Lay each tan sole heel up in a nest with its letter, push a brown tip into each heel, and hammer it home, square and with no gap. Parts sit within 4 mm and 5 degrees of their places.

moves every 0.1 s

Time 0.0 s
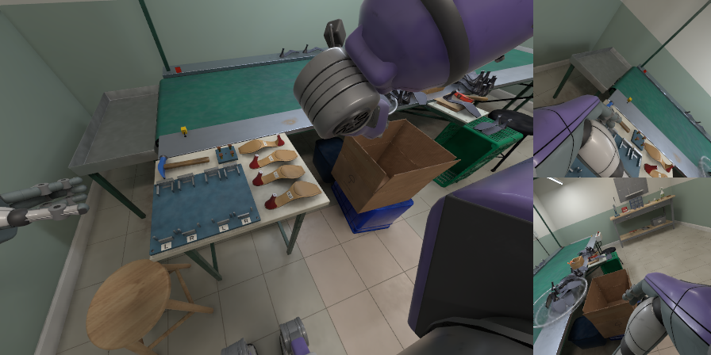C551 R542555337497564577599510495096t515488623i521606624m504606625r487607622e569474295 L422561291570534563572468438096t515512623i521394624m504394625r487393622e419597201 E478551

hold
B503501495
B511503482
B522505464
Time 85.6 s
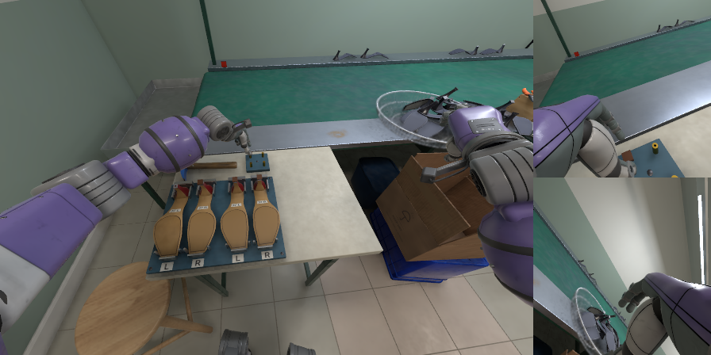C550 R605565333553571546508442581068t515505624i523588625m506588625r490541566e601581230 L483611381535594503509500400021t515478625i515428625m506457574r490460566e421564296 E510550

L500505501500499500500t500494500i500505500
L499510501501498500500
L499512500i500505500
L500511500t500495500i500505500
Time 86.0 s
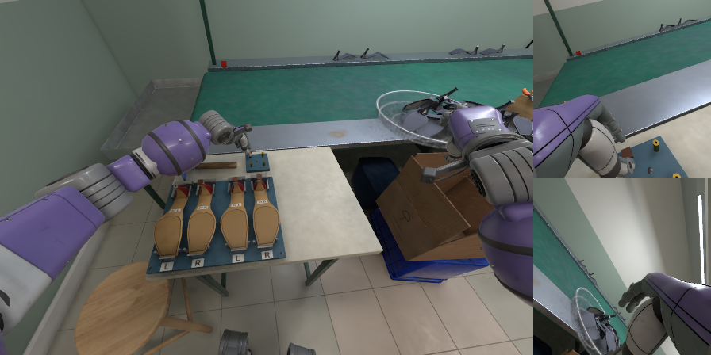C550 R604565333553571546508442581068t515505624i523588625m506588625r490541566e601581230 L483615381534594505511501401013t515473625i515432626m506457574r490460566e421566295 E510550

L500508501t500495500i500505500
L500506500i500506500
Lt500495500i500506500
Lt500495500i500506500
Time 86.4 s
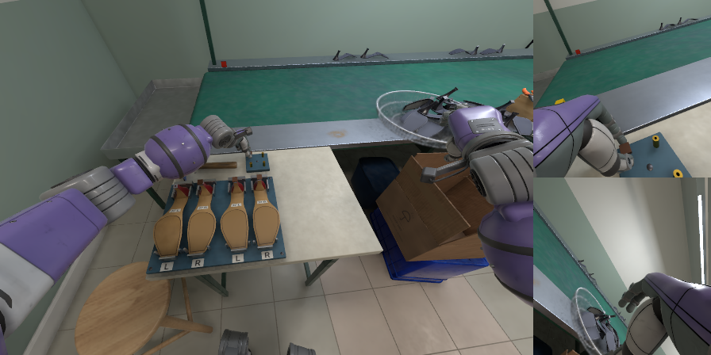C550 R605565333553571546508442581068t515505624i523588625m506588625r490541566e601581230 L483617381534594505511501401006t515468625i515439626m506457574r490460566e422567295 E510550

Lt500499500i500502500
Lt501496498i501505498m500500499r500500499
Lm500500497r500500497
Lt501493498i501507498
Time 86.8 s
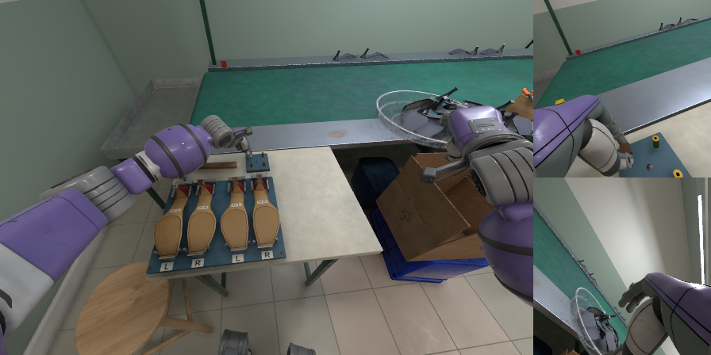C550 R605565333553571546508442581068t515505624i523588625m506588625r490541566e601581230 L483617381534594505511501401005t515468624i516440625m506456573r490460565e422567295 E510550

Lt500493499m500500497r500500497
Lm500500497r500499498
L500498500r500499498
L500488500
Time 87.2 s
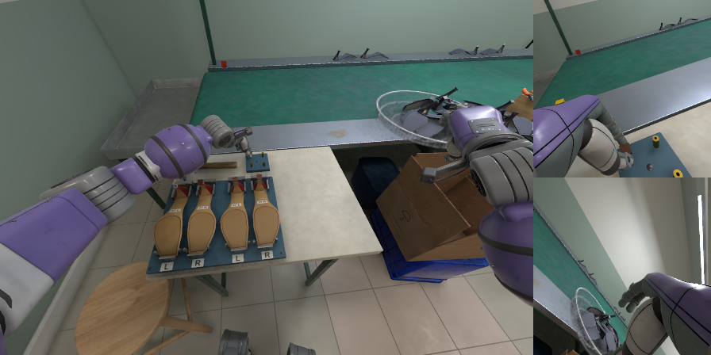C550 R605565333553571546508442581068t515505624i523588625m506588625r490541566e601581230 L483617381534594505511501401004t515467625i516441626m506456569r490459561e422567295 E510550

L500477500
L496469497500504501500
L491469494500508502500
L485476490502512502500e476484496
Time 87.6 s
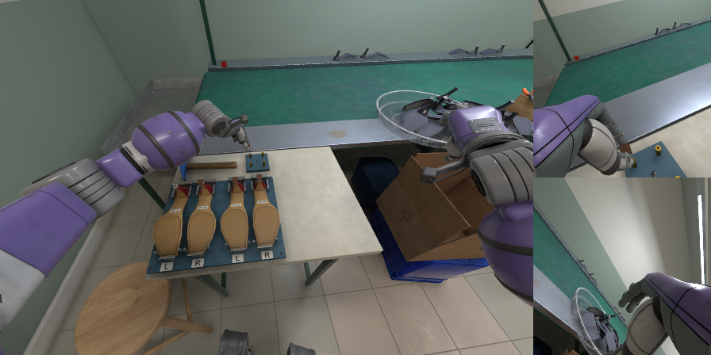C550 R605565333553571547508442581068t515505624i523588625m506588625r490541566e601581230 L481605380533594503505501400004t515467625i516440626m506456569r490459561e418563295 E510550

L481487486502516503500
L478495484502518503500
L478498485502519503500
L479498485502518503500
